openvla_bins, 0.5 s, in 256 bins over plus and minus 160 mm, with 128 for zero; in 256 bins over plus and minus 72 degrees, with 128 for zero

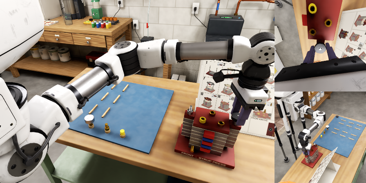R 317 79 562, 4 82 57, 7 -57 82, 36. Base. Camera 567, -3 -82 -57

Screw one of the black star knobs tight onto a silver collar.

128 128 128 128 128 128 119 128 128 128
